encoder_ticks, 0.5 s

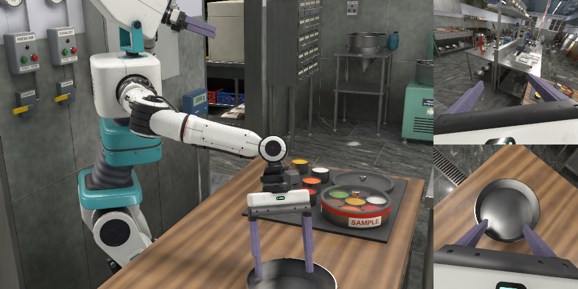R joints 55 98 -70 68 -103 71 75, 263 -818 49, -6 -39 -92, -99 15 0, 100. L joints 81 66 -15 134 -94 91 58, 415 231 454, 87 -34 -35, -26 -93 27, 128. Torso joints 348. Base. Camera -122 -1672 637, 26 91 -31, 96 -28 -3
2679,3160,1254,2817,871,2858,2897,100,2973,2795,1881,3576,976,3083,2712,128,348,0,0,2048

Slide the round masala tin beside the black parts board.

2712,3216,1224,3074,830,2919,3097,100,2972,2795,1881,3575,976,3082,2712,128,348,0,0,2048
